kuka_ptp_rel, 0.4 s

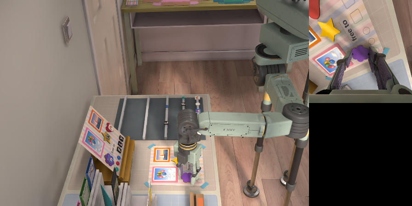R joints -76 95 85 95 84 95 122, 696 250 17, 0 0 -100, -62 78 0, 45. Torso joints 558. Base. Camera 1050 1100 1031, -22 -77 -60, -95 32 -6

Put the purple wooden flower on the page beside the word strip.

GRIP(60.0)
